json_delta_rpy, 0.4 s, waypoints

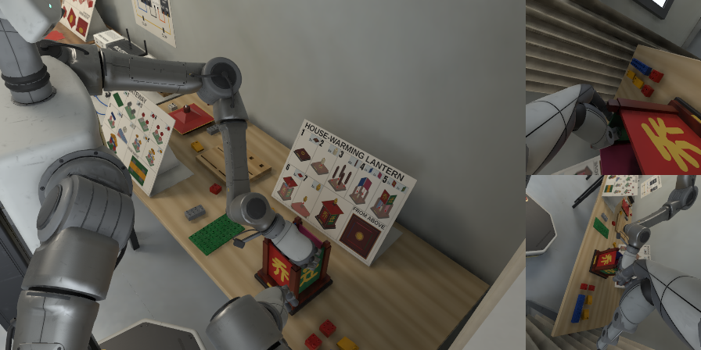R 289 -432 333, 42 -31 -85, 37 92 -15, 104, tips 9 -10 133, 25 112 135, 7 113 135, -11 113 131. L 511 -223 156, 57 4 -82, -15 99 -5, 0, tips 17 -41 132, 18 -59 134, 7 -48 68, -11 -46 60. Base. Camera 61 -699 1031, 40 63 -67, 85 -53 1

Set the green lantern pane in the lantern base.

{"right": {"position": {"x": 0.2, "y": -0.1, "z": 0.0}, "rotation": {"roll": -0.1, "pitch": 0.0, "yaw": 0.0}, "thumb": {"thumb_x": 0.0, "thumb_y": 0.1, "thumb_z": 0.0}, "index": {"index_x": 0.0, "index_y": -0.1, "index_z": 0.0}}, "left": {"position": {"x": -0.2, "y": 0.1, "z": 20.4}, "rotation": {"roll": -0.2, "pitch": 0.2, "yaw": -0.3}, "grip": 0.02, "thumb": {"thumb_x": 0.0, "thumb_y": 3.4, "thumb_z": 0.1}, "index": {"index_x": 0.0, "index_y": -3.9, "index_z": 0.1}, "middle": {"middle_x": 0.0, "middle_y": 0.5, "middle_z": 0.3}, "ring": {"ring_x": 0.0, "ring_y": 0.8, "ring_z": 0.5}}}
